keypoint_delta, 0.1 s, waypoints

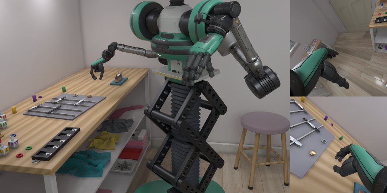R -312 468 1844, -3 100 2, -96 -4 26, 20, tips 15 30 124, 24 65 125, 7 65 126, -10 40 66, -21 39 60. L 158 243 916, 0 100 0, 79 0 62, 96, tips 15 12 123, 21 -106 124, 4 -106 125, -13 -107 122, -28 -104 102. Base. Camera 576, -1 31 95, 100 4 0

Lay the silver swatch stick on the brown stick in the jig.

R470503427495499500504499499t500501500i500500500m500499500r500500500l501500499 L501500500499500500499500500 B500500500
